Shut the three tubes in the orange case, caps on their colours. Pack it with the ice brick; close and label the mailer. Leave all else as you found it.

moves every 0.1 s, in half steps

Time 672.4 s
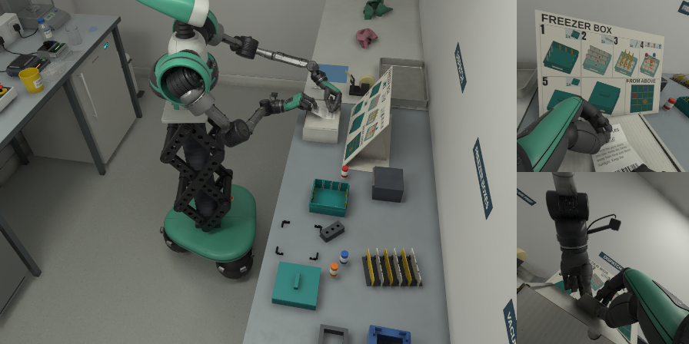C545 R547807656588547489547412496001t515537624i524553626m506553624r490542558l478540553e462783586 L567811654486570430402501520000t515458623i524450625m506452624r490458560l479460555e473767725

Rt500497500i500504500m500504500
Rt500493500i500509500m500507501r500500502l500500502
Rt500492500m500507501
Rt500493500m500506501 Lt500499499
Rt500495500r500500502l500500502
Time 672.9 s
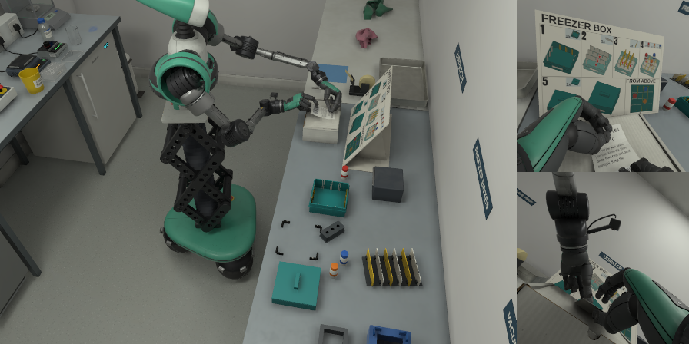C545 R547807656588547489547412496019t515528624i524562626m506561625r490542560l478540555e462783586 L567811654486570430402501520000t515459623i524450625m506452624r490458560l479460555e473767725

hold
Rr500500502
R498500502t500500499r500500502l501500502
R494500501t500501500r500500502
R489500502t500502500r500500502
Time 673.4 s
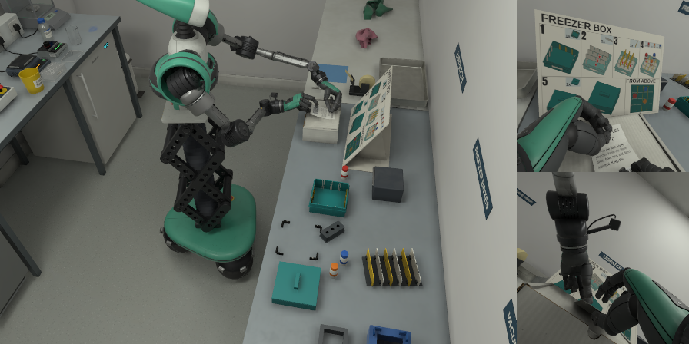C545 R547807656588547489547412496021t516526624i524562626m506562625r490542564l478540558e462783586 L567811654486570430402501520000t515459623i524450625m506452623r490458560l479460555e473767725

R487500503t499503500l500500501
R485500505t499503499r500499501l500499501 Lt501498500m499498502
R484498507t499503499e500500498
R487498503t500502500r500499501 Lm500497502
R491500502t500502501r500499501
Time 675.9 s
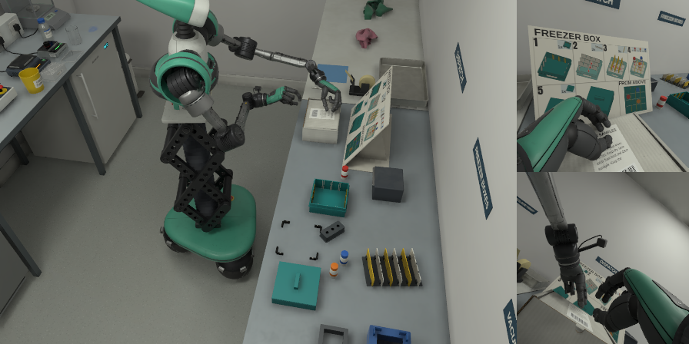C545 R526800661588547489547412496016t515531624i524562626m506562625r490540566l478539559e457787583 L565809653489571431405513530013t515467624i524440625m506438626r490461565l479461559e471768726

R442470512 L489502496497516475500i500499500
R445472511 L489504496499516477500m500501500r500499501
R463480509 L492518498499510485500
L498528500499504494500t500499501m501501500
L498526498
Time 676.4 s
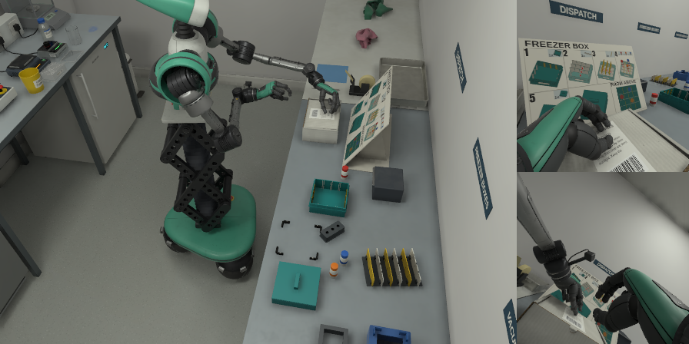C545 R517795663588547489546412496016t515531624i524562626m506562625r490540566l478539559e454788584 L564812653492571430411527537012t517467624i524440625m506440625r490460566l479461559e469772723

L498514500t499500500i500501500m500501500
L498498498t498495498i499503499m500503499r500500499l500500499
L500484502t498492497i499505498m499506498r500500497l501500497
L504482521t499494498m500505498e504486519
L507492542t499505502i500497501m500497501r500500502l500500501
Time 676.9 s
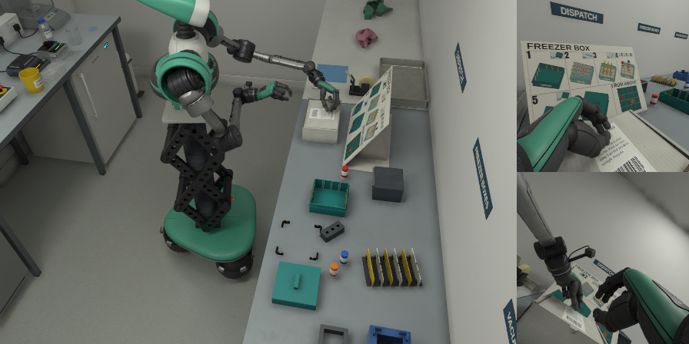C545 R518795663588547489547412496016t515531624i524562626m506562625r490540566l478539559e454788584 L564810655492572431411526538000t516459622i523444624m506444623r490460563l479461557e469771725

L507514536r500500502l500500502
L503528515
L500522500r500500501l500500501
L498512500
L498498500
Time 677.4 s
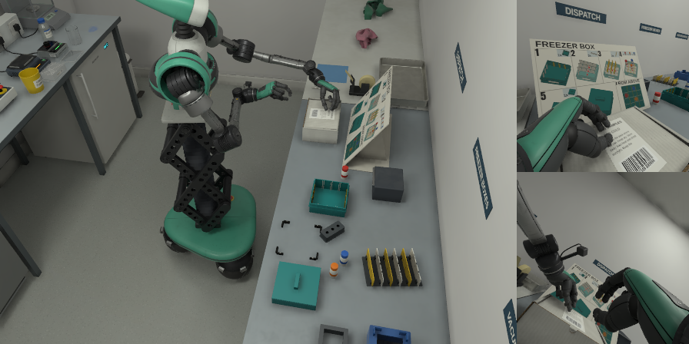C545 R517795663588547489546411496016t515531624i524562626m506562625r490540566l478539559e454788584 L565812659492571430411527537011t517465624i523440625m507439625r490460566l479461559e469771725

L498484491t497503501
L490484451t497504501
L483492415t499501500
L483512427
L495524468t501499500
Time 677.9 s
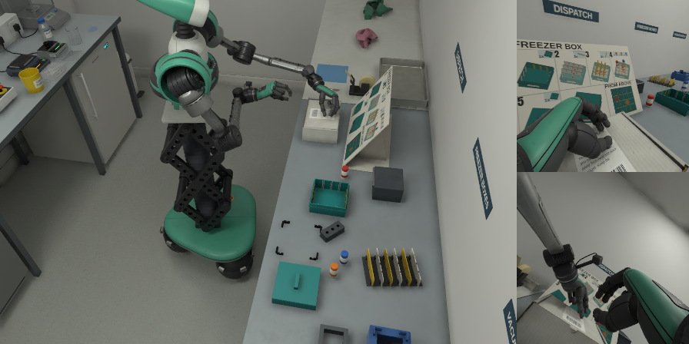C545 R517795663588547489546412496016t515531624i524562626m506562625r490540566l478539559e454788584 L562811646492572431411526538013t515467624i523440625m506439625r490460566l479461560e469772723

L500524498
L500514502
L500498502t497502500
L491484502t496503500m499501500
L448484511m499502500e465500558
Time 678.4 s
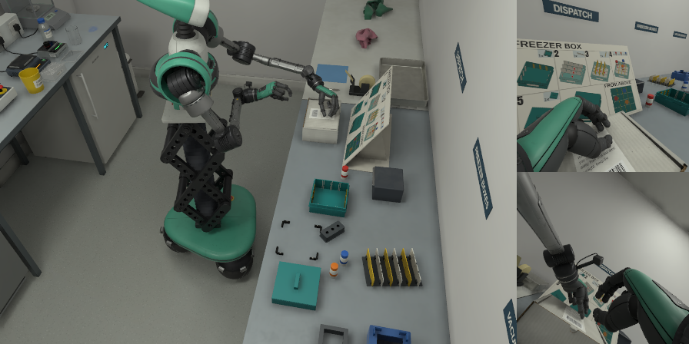C545 R518795663588547489547412496016t515531624i524562626m506562625r490540566l478539559e454788584 L561810647492572431411526537013t515467624i523440625m506439625r490460566l479461560e468772723

L406492519t499501500m500501500e435504584
L417514517e444508560
L461524508t501500500
L496522501
L503512497
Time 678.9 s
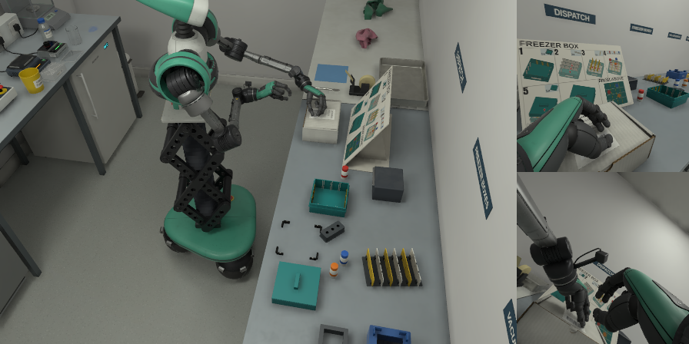C545 R517795663588546489546411496016t515531624i524562626m506562625r490540566l478539559e454788584 L548812650493571430411527537011t517466624i523440625m506440625r490460566l479461560e459774734

L501496496
L500482502t497502501
R500500500 L505480524m500498501
L509492543t499500500m500499500
L507514536
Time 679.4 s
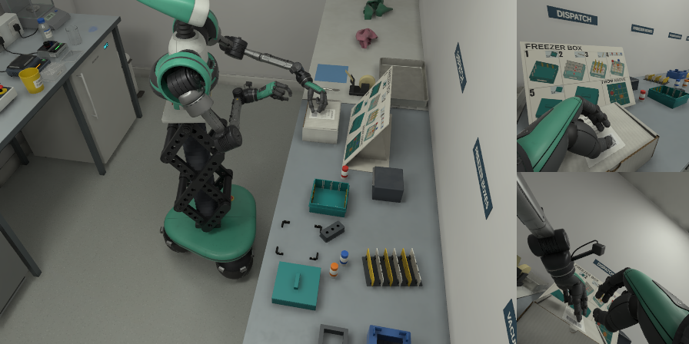C545 R517795663588547489546412496016t515531624i524562626m506562625r490540566l478539559e454788584 L549810655492572431411526537013t514467625i523440625m506439625r490460566l479461560e459773736

L503526515
L500522500
L500510500t499501500
L498496500
L500482502t497502500m500501500
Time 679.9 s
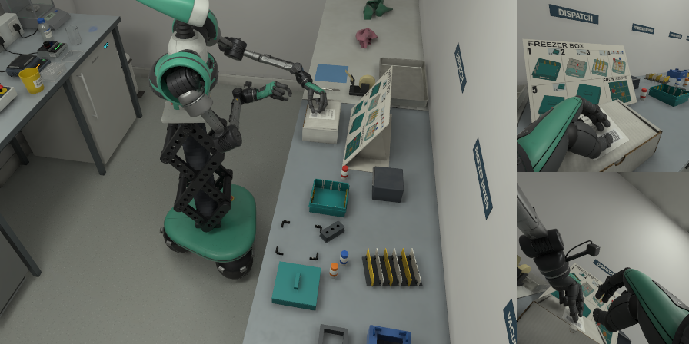C545 R517795663588547489546412496016t515531624i524562626m506562625r490540566l478539559e454788584 L550812656492572431411526537012t517466624i523440625m506439625r490460566l479461560e458774735

L505480524t497502501
L509490543t499501500
L507512536
L501528515t501499500
L500524500
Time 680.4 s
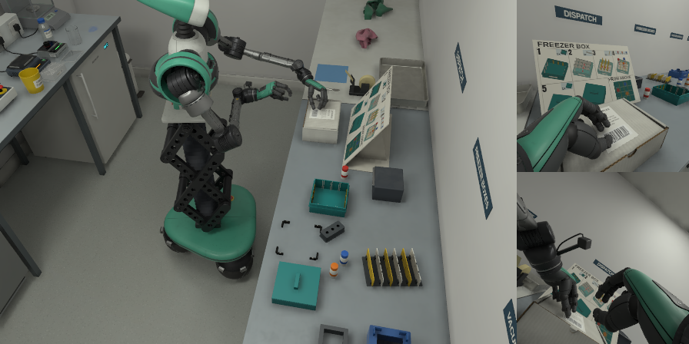C545 R517795663588547489546412496016t515531624i524562626m506562625r490540566l478539559e454788584 L551812662492572431411526537012t516467624i523440625m506440625r490460566l479461560e457773736

L498508498
L498486498
L500460500t497503501e504480521
L503426513t498502500e505468534
L502408529t499501500e504460540
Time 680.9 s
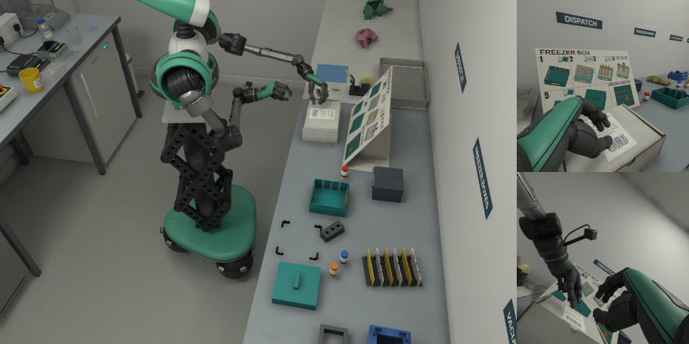C545 R518795663588547489547412496016t515531624i524562626m506562625r490540566l478539559e454788584 L551803663492572431411526537013t515467625i523440625m507440625r490460566l479461560e458770740

L502398539e501458541
L503398542
L504400540500502500500t501500500
L505406536
L503438523
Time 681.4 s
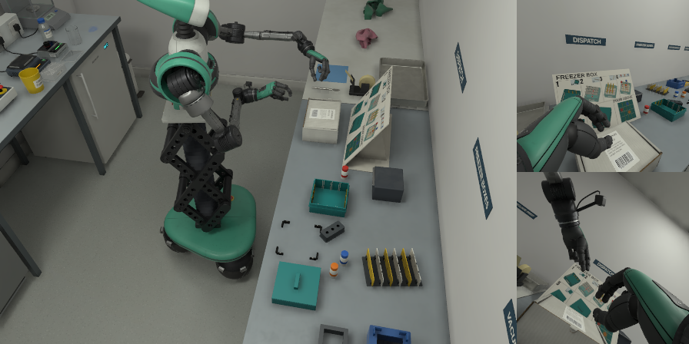C545 R517795663588547489547412496016t515531624i524562626m506562625r490540566l478539559e454788584 L552780673492572431411526538013t515467625i523440625m507440625r490460566l479461560e458760748

L500476510
hold
hold
L500500498
hold
hold
R498498500 L500500498
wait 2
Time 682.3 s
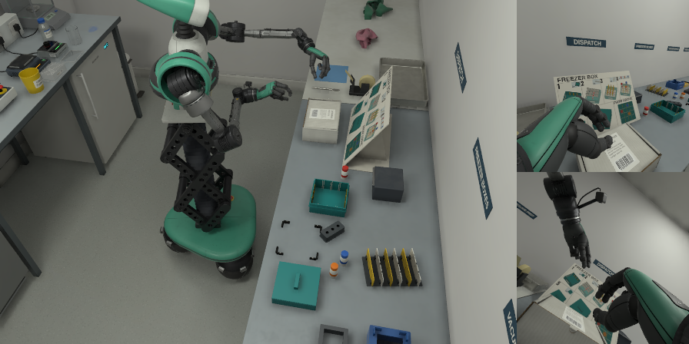C545 R517795663588547489547412496016t515531624i524562626m506562625r490540566l478539559e454788584 L552777674492572431411526538013t515467625i523440625m507440625r490460566l479461560e459759749

hold
L498498498
hold
hold
L500500500
hold
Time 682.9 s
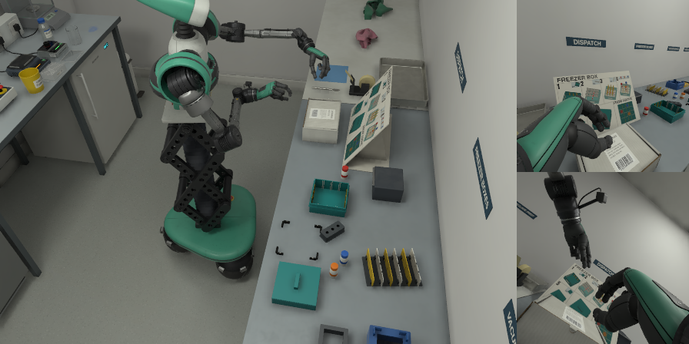C545 R517795663588547489547412496016t515531624i524562626m506562625r490540566l478539559e454788584 L552777673492572431411526538013t515467625i523440625m507440625r490460566l479461560e459759749

hold
hold
hold
hold
hold
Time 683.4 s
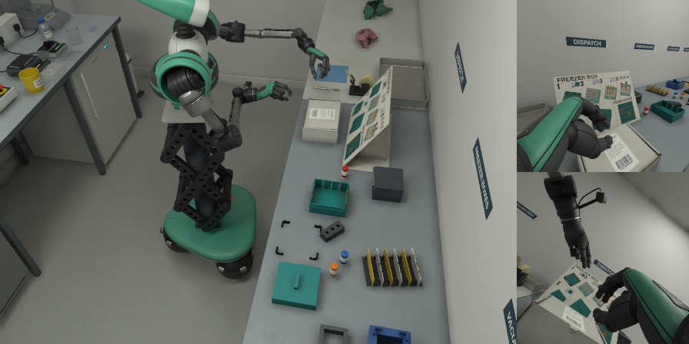C545 R517795663588547489547412496016t515531624i524562626m506562625r490540566l478539559e454788584 L552777673492572431411526538013t515467625i523440625m507440625r490460566l479461560e459759749

done
